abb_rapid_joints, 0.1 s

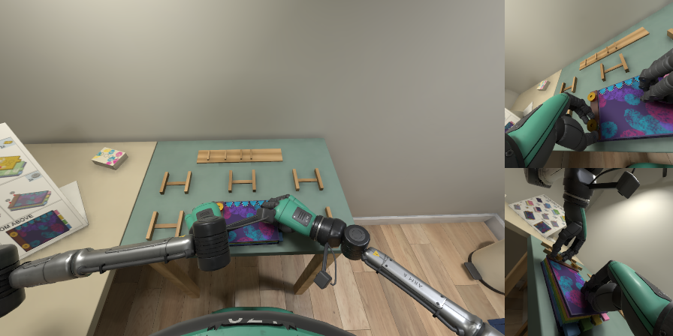R joints -7 42 -33 111 -65 19 88, 360 -33 37, 35 55 -75, 38 65 66, 0, tips 14 49 121, 23 53 126, 3 53 127, -13 47 122, -27 49 109. L joints 35 40 -78 130 3 -105 100, 319 89 49, 0 0 -100, -92 -40 0, 21, tips 15 -30 125, 23 -68 125, 6 -64 126, -10 -40 65, -21 -39 59. Torso joints 333. Base. Head 0 48. Camera 96 0 565, 64 0 -77, 0 -100 0
T_ROB_R: MoveAbsJ [-6.5,42.1,-33.2,110.9,-64.9,18.7,88.4], vmax, fine, tool0;
T_ROB_R: g_MoveTo 0.0;
T_ROB_R: Set_thumb [14.0,49.4,121.2];
T_ROB_R: Set_index [22.7,52.9,126.5];
T_ROB_R: Set_middle [3.3,52.6,126.5];
T_ROB_R: Set_ring [-12.7,46.9,121.6];
T_ROB_R: Set_little [-27.4,48.9,109.3];
T_ROB_L: MoveAbsJ [35.3,39.5,-78.3,130.0,3.4,-104.7,100.0], vmax, fine, tool0;
T_ROB_L: g_MoveTo 21.0;
T_ROB_L: Set_thumb [14.9,-29.8,125.0];
T_ROB_L: Set_index [23.3,-67.5,125.4];
T_ROB_L: Set_middle [6.4,-64.0,125.7];
T_ROB_L: Set_ring [-9.7,-40.4,65.1];
T_ROB_L: Set_little [-21.2,-38.8,58.9];
Set_torso [332.7];
Set_base [0.0,0.0,0.0];
Set_head [-0.1,47.8];

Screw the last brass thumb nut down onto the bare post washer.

T_ROB_R: MoveAbsJ [-5.8,41.8,-34.1,109.3,-65.3,18.8,88.9], vmax, fine, tool0;
T_ROB_R: Set_thumb [15.9,48.1,122.4];
T_ROB_R: Set_index [20.9,44.2,123.5];
T_ROB_R: Set_middle [4.1,46.3,124.3];
T_ROB_R: Set_little [-27.4,48.8,109.3];
T_ROB_L: MoveAbsJ [36.1,41.4,-78.8,130.7,3.8,-101.0,97.2], vmax, fine, tool0;
T_ROB_L: g_MoveTo 4.8;
T_ROB_L: Set_thumb [15.8,-35.8,123.0];
T_ROB_L: Set_index [23.3,-64.4,124.9];
T_ROB_L: Set_middle [6.4,-60.5,124.2];
T_ROB_L: Set_ring [-9.7,-40.5,64.7];
T_ROB_L: Set_little [-21.0,-38.8,59.6];
Set_base [0.0,0.1,0.0];
Set_head [-0.3,47.7];
